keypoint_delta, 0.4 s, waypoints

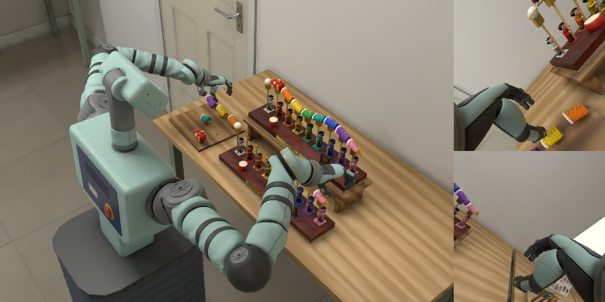R 265 1018 984, 33 94 10, 90 -34 28, 39, tips 12 14 104, 20 65 105, 6 65 105. L -38 1242 1695, 18 98 12, -82 21 -54, 44, tips 12 -11 104, 20 -67 105, 5 -68 105. Base. Camera 1381, -1 67 74, 100 2 0

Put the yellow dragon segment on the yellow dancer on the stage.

R501500500504499500496502498t500500500i500499500m500500500 L485556523503501501509495505t500500500i500500500 B500500500
